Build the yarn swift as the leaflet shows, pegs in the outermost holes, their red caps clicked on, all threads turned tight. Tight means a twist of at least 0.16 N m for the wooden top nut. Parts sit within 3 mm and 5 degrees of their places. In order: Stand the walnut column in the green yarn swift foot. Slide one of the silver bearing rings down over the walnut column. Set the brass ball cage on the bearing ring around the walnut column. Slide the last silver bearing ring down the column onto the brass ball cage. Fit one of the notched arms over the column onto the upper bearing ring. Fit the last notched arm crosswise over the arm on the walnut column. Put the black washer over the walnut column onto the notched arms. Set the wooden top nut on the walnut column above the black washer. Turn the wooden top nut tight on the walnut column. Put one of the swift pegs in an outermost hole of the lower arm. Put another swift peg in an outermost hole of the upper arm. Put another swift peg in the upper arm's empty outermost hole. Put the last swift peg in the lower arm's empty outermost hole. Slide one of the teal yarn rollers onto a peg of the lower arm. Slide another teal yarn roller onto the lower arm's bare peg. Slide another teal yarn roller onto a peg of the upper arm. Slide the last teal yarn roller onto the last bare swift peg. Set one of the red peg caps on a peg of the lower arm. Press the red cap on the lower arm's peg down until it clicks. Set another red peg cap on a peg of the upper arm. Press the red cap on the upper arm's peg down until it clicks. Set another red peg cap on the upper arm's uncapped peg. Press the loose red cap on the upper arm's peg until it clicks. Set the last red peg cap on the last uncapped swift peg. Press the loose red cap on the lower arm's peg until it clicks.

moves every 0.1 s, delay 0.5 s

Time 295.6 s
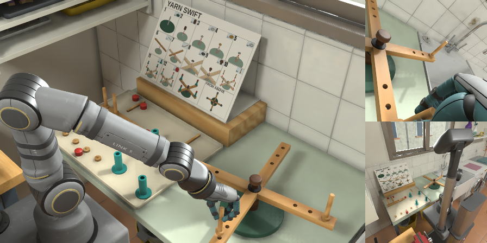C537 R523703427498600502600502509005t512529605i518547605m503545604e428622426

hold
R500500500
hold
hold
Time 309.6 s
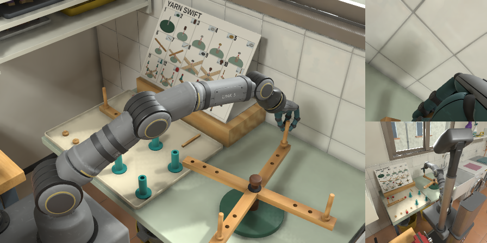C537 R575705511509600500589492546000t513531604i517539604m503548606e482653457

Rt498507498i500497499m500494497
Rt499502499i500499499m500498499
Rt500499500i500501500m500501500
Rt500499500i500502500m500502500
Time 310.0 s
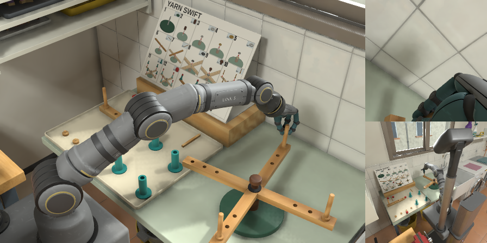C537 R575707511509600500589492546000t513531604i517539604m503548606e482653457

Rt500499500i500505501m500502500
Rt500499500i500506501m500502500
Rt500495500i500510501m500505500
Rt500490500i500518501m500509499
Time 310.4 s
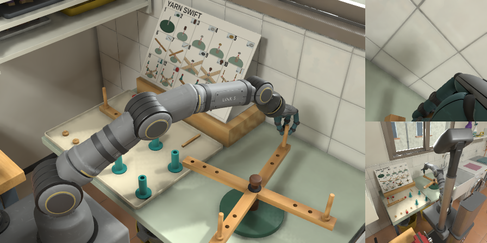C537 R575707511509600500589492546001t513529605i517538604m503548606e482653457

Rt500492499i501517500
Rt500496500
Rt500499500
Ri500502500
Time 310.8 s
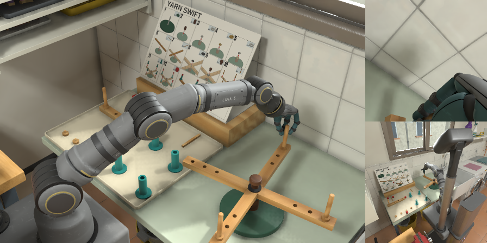C537 R575707511509600500589492546006t513527605i517542605m503551606e482653457

R500498500
R500492500
R500484500
R500471500
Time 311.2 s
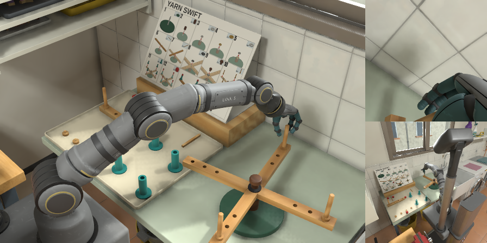C537 R575707511509600500589492546026t513520605i518558605m503559605e482653457

R497463501
R482465509
R465473519500499500500e479472498
R448483528500497501500e470464499
R439491533500496501500e467465499
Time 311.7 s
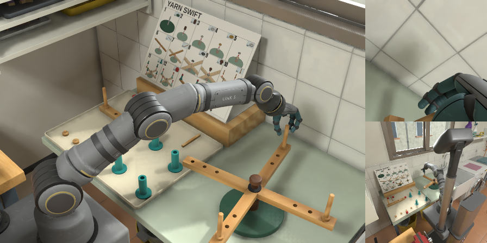C537 R575705511509600500589492546026t513520605i518558605m503559605e482653457

R435496535500495502500e465468502
R434499535500495502500
R434501535500494502500
R434502535500494502500
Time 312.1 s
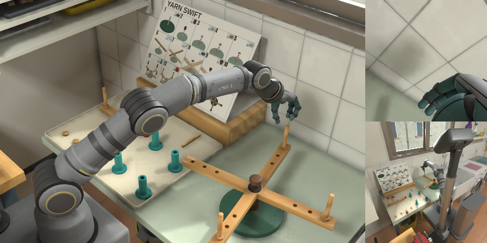C537 R570695514509600500588492546026t513520605i518558605m503559605e477646456

R434503535500494502500
R434503535499495502500
R434504536499495501500
R434505536500495501500
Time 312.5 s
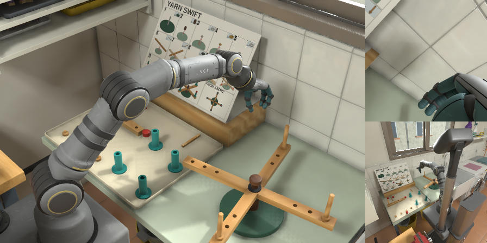C537 R550693525508600501586493550026t513520605i518558605m503559605e466637457

R433505536500494502500
R434505535500494502500
R434506535500494502500
R434507535500495502500
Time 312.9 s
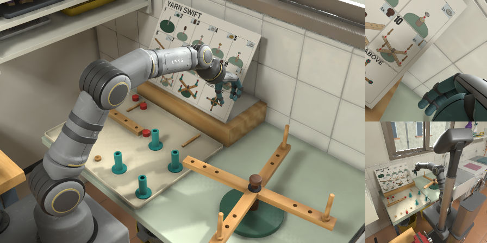C537 R529694536506600501583494556026t513520605i518558605m503559605e457632459

R434507536500495502500
R435508535500495501500
R435508535500494501500
R435509535500494501500
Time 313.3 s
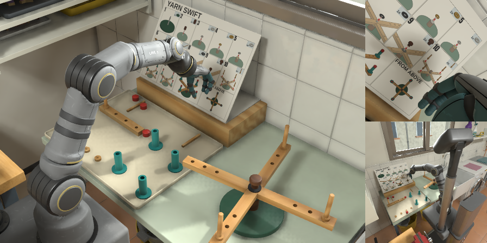C537 R509696547505600501580496560026t513520605i518558605m503559605e450631462

R435509535500494502500
R435510535500494502500e490514524
R435511535500495502500
R435513535500495501500
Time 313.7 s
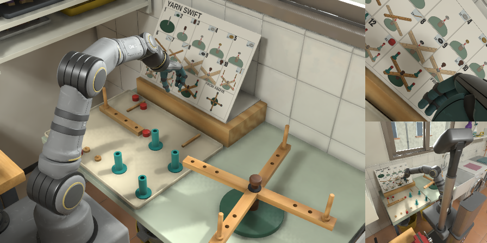C537 R488698558504600501576497565026t513520605i518558605m503559605e445632466

R435514535500495501500
R436516535500494501500
R439519533500494501500
R444522530500495502500
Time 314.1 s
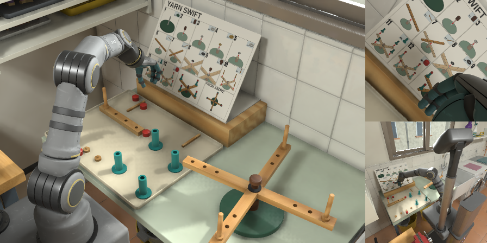C537 R468701568502600501572498569026t513520605i518558605m503559605e442635473

R455523523
R468521517
R482515509
hold
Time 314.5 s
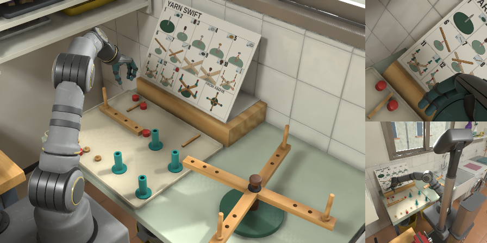C537 R448706579501600500568499573026t513520605i518558605m503559605e436643483

hold
R500500500
hold
hold
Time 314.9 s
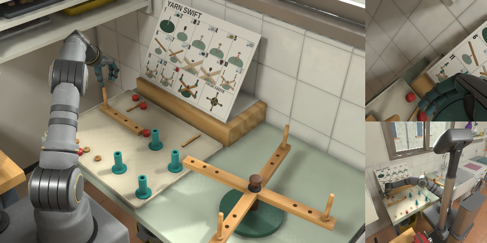C537 R434713587500600500566500575026t513520605i518558605m503559605e431650489

hold
hold
R502499499
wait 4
R500508499500500499500
R499517499
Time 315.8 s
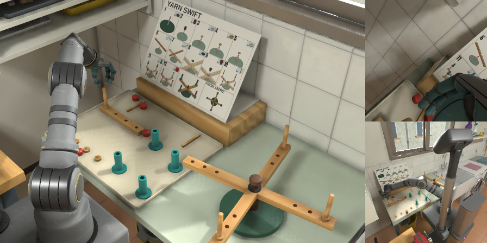C537 R433714587499600500565500576026t513520605i518558605m503559605e431651490

R499526499
R499530500t500504500i500497500m500497500
R501527500t500506500i500495500m500495500
R501522500t500506500i500495500
R501514499t500505500i500495500m500495500
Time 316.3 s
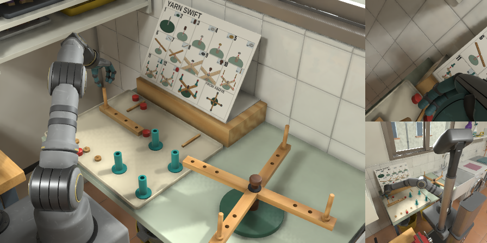C537 R433715587500600500565500576026t513520605i518558605m503559605e431651490

Rt500505500i500495500m500495500
Rt500505500i500495500m500495500
Rt500505500i500495500m500495500
Rt500502500m500495500
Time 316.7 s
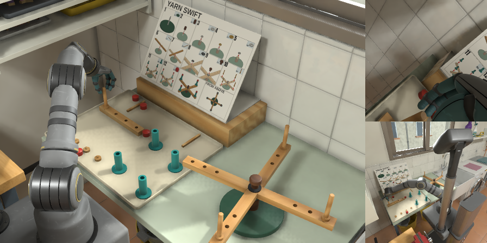C537 R432724587501600500565500576019t513524605i518555605m503556605e430654492

Rt500500499i500499500m500495500
Ri500500499m500495500
Rt500504499i500497499m501500500
Rt501508498i499494498m501500499
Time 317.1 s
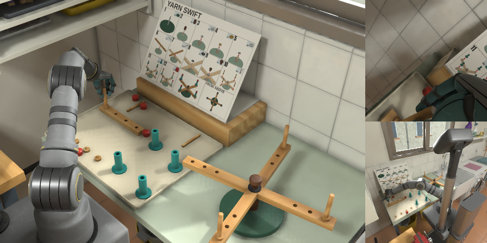C537 R432726587500600500565499576009t513529605i518550606m503550605e430654492

Rt501511497i499492498m501499498
hold
R500496500t501509498
R500492500
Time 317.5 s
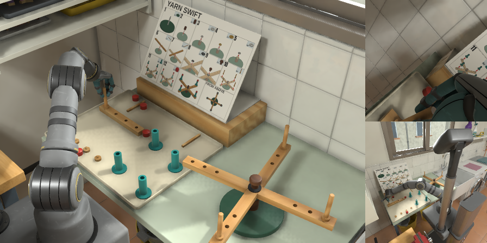C537 R432726587500600500565499576006t513528605i518550606m503545606e430654492

R500485500
R502480498
R509477490
R517476480
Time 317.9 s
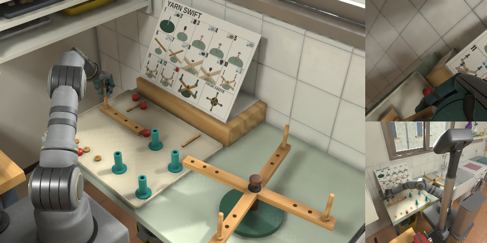C537 R432726587500600500565499576004t513530604i518549606m504545605e430654492

R528477467
R536477456
R542479449
R544480445499501500500t502510497i500492497
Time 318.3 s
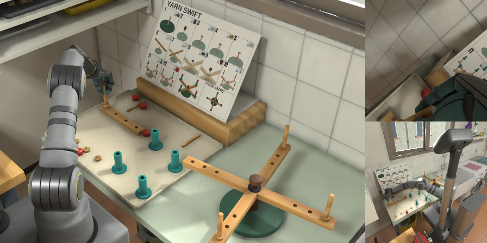C537 R432722587500600500565499576004t513530605i518549606m504545604e430652491

R546482443t502511497i500491497
R546484443t502512496i499490497
R547485443
R547485443m500498499
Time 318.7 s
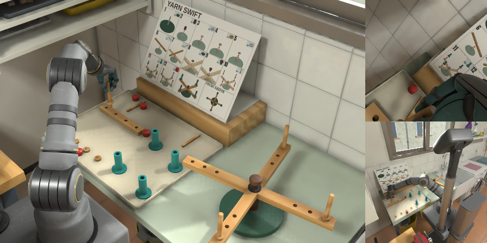C537 R440715578500600501565499576004t513530605i518549606m504545604e434640480

R547486443500501500500i499490496
R546487443
R546488443
R546488443499501501500
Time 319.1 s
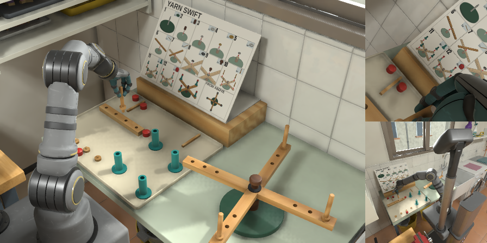C537 R454710561501600500566499575004t513531605i518549606m504545604e437630466

R547488443
R547489443
R547489443500501500500
R547490443
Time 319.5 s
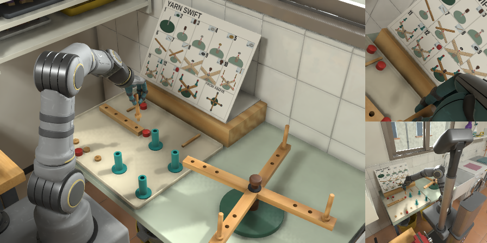C537 R468706544500600501566499575003t513531605i518549606m504545604e437624452

R547491443
R547493443
R546496445499501500500
R543498448
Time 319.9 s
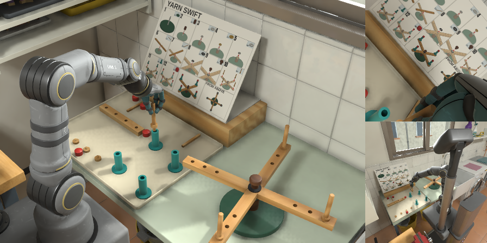C537 R483702526499600500567500574003t513531605i518549606m504545604e433622441

R536502457
R527504467
R517504480m500499500
hold
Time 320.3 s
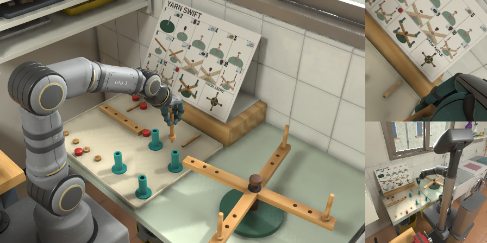C537 R497700509500600501568500574003t513531605i518549606m504545604e432622435

Rt502508497i499492497
hold
hold
hold
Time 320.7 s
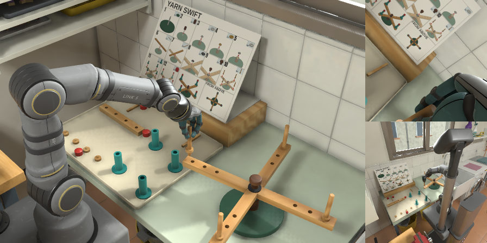C537 R507700496500600500568500573003t513531605i518549606m504545604e433622435

hold
hold
hold
R500501501
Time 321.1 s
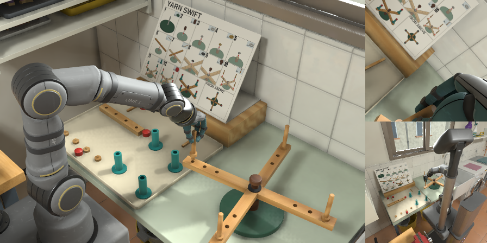C537 R509701494500600500568500573004t513531605i518549606m504545605e433622435

hold
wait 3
R500502500503500499500
R499505499505500498500
R499506499
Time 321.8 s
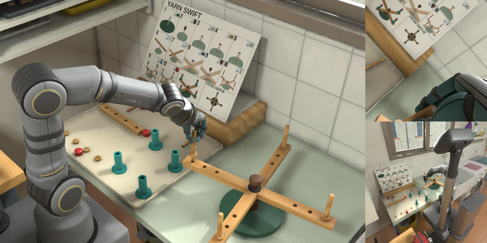C537 R509701494500600500568500573004t513530605i518549606m504545605e433622435

R499506499
R500507499
R501509500
R501512500
R501514501
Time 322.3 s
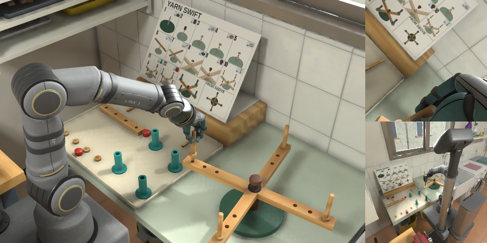C537 R508702495501600503568497573004t513530605i518549606m504545605e433622434

R501511500
hold
R501503500
hold
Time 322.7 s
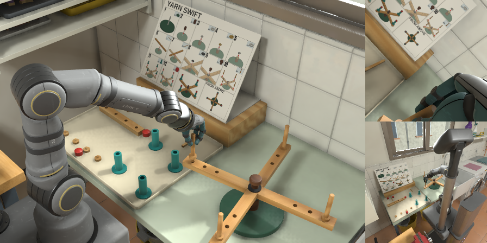C537 R508704494502600504568496573004t513530605i518549606m504545605e434622435

hold
hold
hold
Rt501506498i500494498
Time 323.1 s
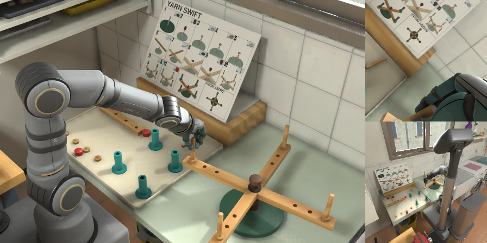C537 R508707494502600504568496573004t513530605i518549606m504545605e435622436

Rt500502499i500498499
Rt500499500i500501500m500501500
Rt500499500i500502500m500502500
Rt500498500i500502500m500503500
Rt500498500i500502500m500503500
Rt500495500i500505500m500507500
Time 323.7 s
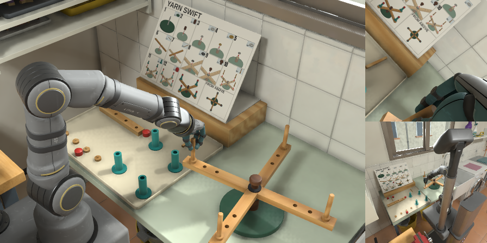C537 R508707494502600504568496573004t513530605i518549606m504545605e435622436

Rt500492500i500508500m500511501
Ri500506500
hold
hold
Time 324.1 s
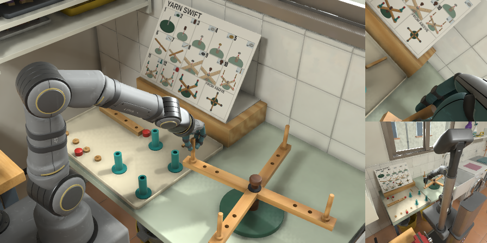C537 R508707494502600504568496573008t513528605i518552606m504547605e435622436

hold
hold
hold
R500499500
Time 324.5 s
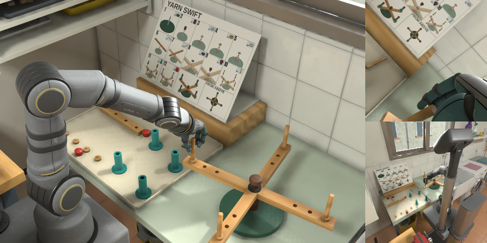C537 R508707494502600504568496573024t513521605i518558606m504557605e435622436

R500493500
R500484500
R501471500
R501464499
R501469500e488499494
Re490499501
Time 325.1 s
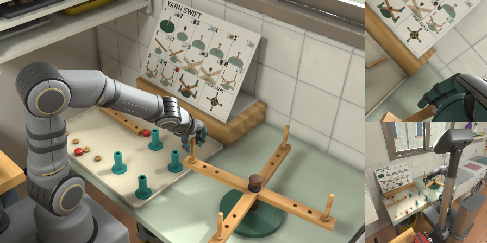C537 R508707494501600504568496573026t513520605i518559606m504559606e434622436

R501492500
Re495500508
hold
Re495500509
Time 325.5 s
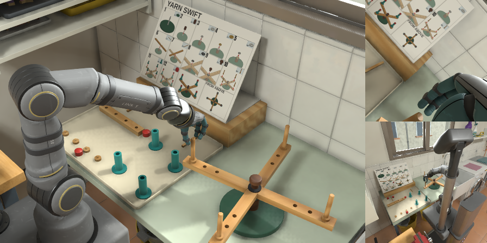C537 R508698494502600505568496573026t513520605i518559606m504559606e431622432

hold
R501497500t500498500i500501500m500502500e493500510
R501480501501500500500t500494500i500506500m500506500
R502459502502501499500
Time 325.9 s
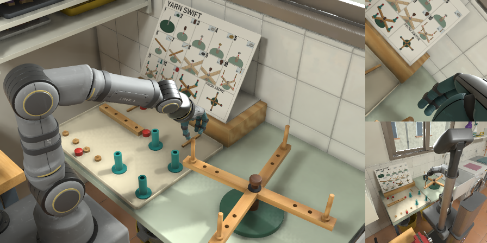C537 R508696494502600504568496573026t513520605i518559606m504559606e429622434

R503441505503502498500
R504432510503502497500
R508434520503503496500
R510444532503503496500
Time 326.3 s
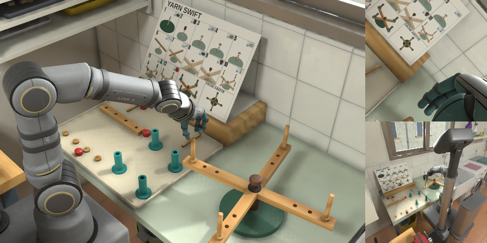C537 R508695494502600504568496573029t513519605i518560606m504560606e427622437

R508476541503503496500
R502509545504503496500
R493540539504503495500
R486558530504503495500
